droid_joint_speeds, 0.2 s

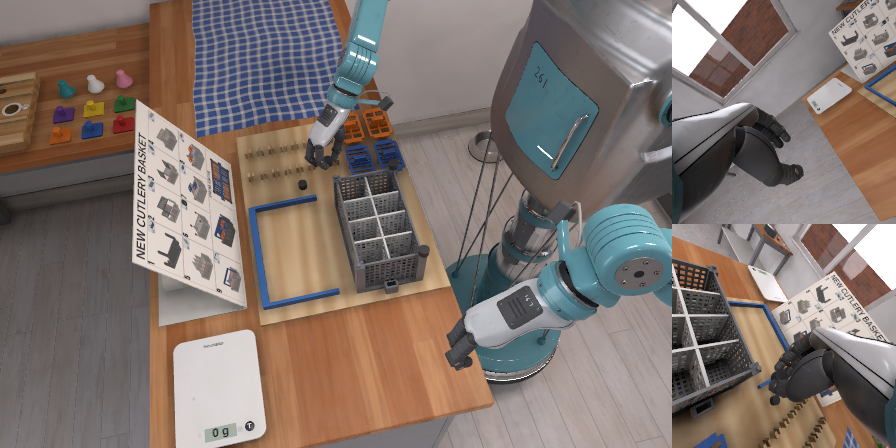R joints 76 47 -95 103 48 -50 49, 504 -177 153, 0 0 -100, 93 37 0, 14, tips 15 33 124, 21 62 125, 4 62 125. L joints 87 73 -64 105 76 -80 30, 480 391 393, 0 0 -100, -100 1 0, 40, tips 15 -19 124, 21 -74 125, 4 -74 125. Torso joints 497. Base. Camera 706 564 1027, -15 -54 -83, -94 34 -5

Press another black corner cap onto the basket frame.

[-0.04, -0.17, 0.02, 0.06, -0.16, -0.15, 0.23, 0.99, -0.004, -0.011, 0.000, 0.000, 0.000, 0.000, 0.000, 0.000, 0.000, 0.00, 0.00, 0.00, 0.01, 0.00, 0.00, 0.00, 0.58, 0.000, 0.000, 0.000, 0.000, 0.000, 0.000, 0.000, 0.000, 0.000, 0.001, 0.000, 0.000, 0.00]
